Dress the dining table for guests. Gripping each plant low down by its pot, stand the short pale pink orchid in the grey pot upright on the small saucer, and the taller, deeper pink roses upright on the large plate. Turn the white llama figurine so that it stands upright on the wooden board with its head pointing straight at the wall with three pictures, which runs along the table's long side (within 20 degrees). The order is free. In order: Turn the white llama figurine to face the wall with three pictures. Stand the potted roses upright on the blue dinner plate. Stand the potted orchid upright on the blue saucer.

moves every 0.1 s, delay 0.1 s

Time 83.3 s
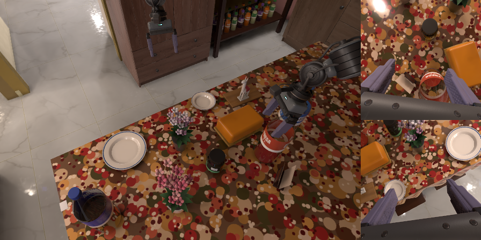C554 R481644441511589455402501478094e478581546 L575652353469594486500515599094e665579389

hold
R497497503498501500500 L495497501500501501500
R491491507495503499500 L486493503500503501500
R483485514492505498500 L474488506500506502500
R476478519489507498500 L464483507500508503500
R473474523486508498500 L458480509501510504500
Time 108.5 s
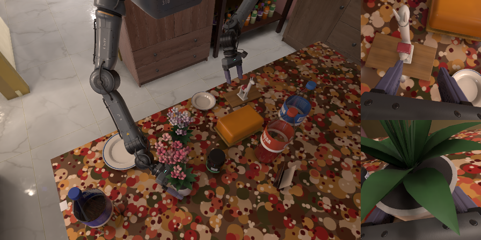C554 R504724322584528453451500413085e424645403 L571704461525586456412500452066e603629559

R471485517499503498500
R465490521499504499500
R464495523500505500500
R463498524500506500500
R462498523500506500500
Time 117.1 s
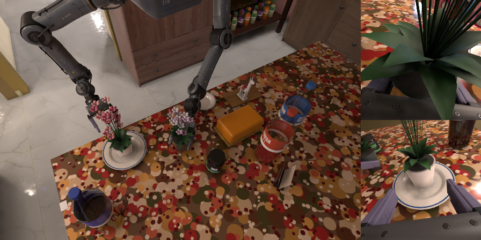C554 R412710393556540428421500439094e364609436 L494725372469537413406500534081e548655485

L498486494491500503500
L499481496490500503500
L505479508493500502500
L510480522496500501500
L516487535498500501500
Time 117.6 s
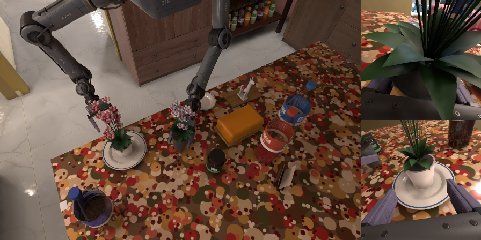C554 R412709393556540428421500439094e364609436 L494717371467523408406499534081e549656487

L518494541
L519498543
L520498542499500500500
L520499543
L520499543
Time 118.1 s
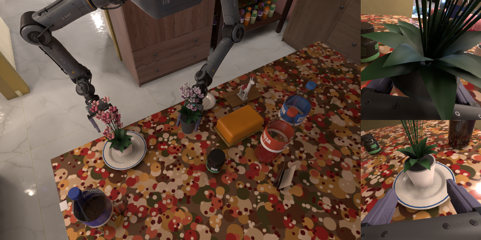C554 R412710393556540428421500439094e364609435 L504713393467521408406499534081e569658506

L520499542
L519500542500501500500
L519500542
L520500543
L519503543
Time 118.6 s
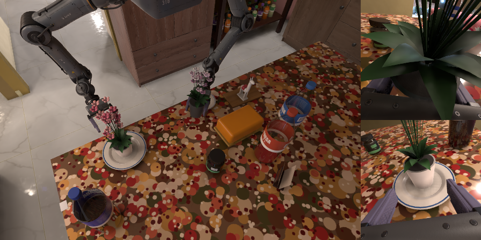C554 R412710393556540428421500439094e364609435 L516712417466521408406500534081e583655525

L518505541
L516506538
L515508535
L511507527
L507505517
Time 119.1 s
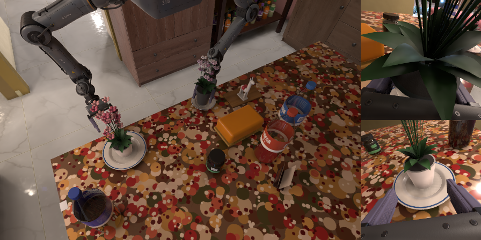C554 R412710393556540428421500439094e364609435 L526715439466521408406499534081e590648540

L503503507
hold
L500500500
hold
L500501500
L500505499502501499500
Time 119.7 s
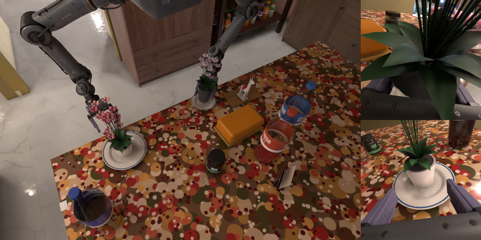C554 R412710393556540428421500439094e364609436 L528717444466521408406499534081e591647543

L500509498504501498500
L500510498506500498500
L499510498507500497500
L499508498506500497500
L499506498505500498500
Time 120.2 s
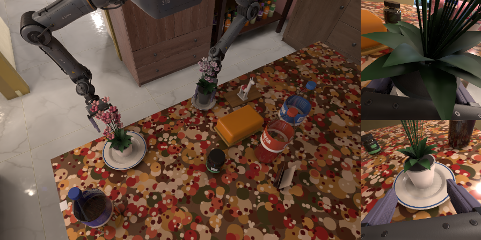C554 R412710393556540428421500439094e364609436 L527721443466528410406500535081e591647541

L499505499505500499500
L500503499504500499513
L501501499502500499500
hold
hold
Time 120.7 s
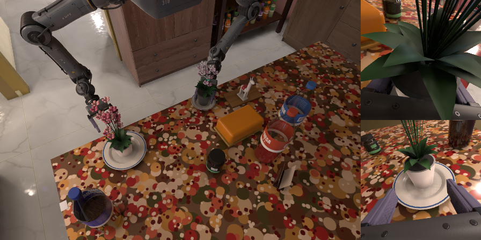C554 R412710393556540428421500439094e364609436 L527723442468537413406500535081e592647540

hold
hold
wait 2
L503497509
L506493519
L509489527
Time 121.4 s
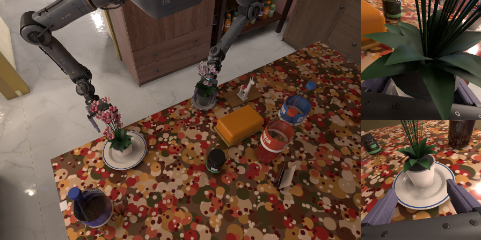C554 R412710393556540428421500439094e364609436 L527723443468537413406500535094e593646541

L511487531
L512483534
L513479536
L514477536
L512479534
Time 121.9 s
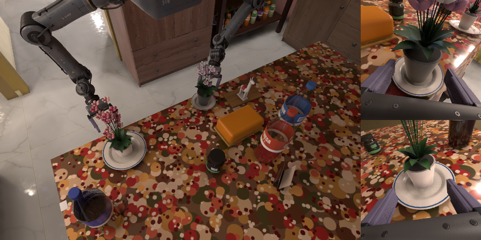C554 R412710393556540428421500439094e364609436 L534714461468537413406500535094e600635554

L509484525
L506489516
L502494507
hold
hold
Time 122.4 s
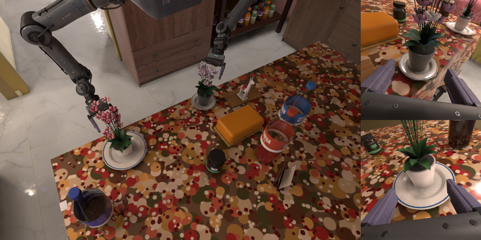C554 R412710393556540428421500439094e364609436 L539706473468537413406500535094e604625562

hold
hold
hold
hold
hold
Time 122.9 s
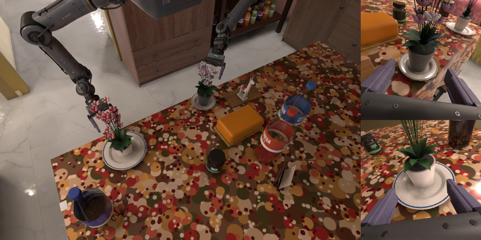C554 R412710393556540428421500439094e364609436 L539706473468537413406500535094e604625562

hold
hold
hold
hold
hold
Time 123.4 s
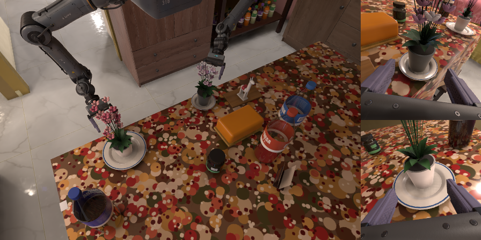C554 R412710393556540428421500439094e364609436 L539706473467537413406500535094e604625562

done
